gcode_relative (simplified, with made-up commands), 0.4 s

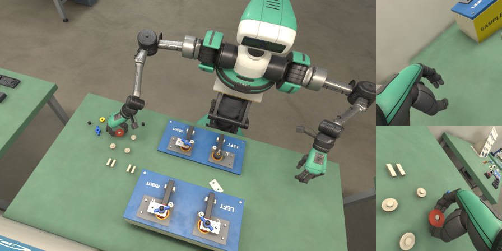R 500 -531 19, 1 0 -100, 50 -86 0, 37, tips 15 19 124, 24 71 125, 6 72 125, -10 40 59, -21 40 53. L 501 303 152, 1 -1 -100, -100 0 -1, 32, tips 15 -23 124, 24 -70 126, 6 -70 126, -10 -40 66, -21 -39 60. Base. Camera 947 -126 990, -52 -8 -85, -27 96 8

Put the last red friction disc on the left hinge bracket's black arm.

T1 G91 G1 X-0.2 Y1.1 Z13.1 A0.0 B0.0 C0.0 S22.3
T1 M100 (ring) 0.1 0.8 -1.0
T1 M100 (little) -0.4 0.8 -1.2
T2 G91 G1 X0.0 Y0.0 Z0.0 A0.0 B0.0 C0.0 S31.9
